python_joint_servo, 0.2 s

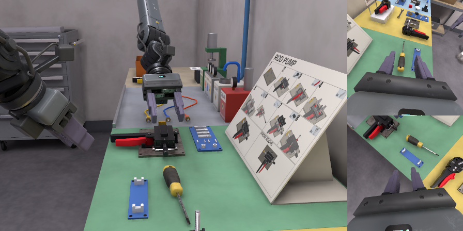R joints 44 99 -119 135 9 -6 -144, 204 -293 170, 42 49 -77, 76 -64 0, 32. L joints 68 22 -123 98 7 -3 -117, 377 -119 154, 9 -86 -51, -99 -11 1, 52. Torso joints 508. Base. Camera 328 -848 388, 8 95 -31, 100 -9 0
right.servo_j([0.774, 1.730, -2.083, 2.354, 0.162, -0.106, -2.509])
right.gripper.move(0.032)
left.servo_j([1.190, 0.390, -2.145, 1.702, 0.116, -0.056, -2.040])
left.gripper.move(0.052)
torso.move(0.508)
base.move(0.000, 0.000, 0.000)

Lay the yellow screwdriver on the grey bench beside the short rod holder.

finish()
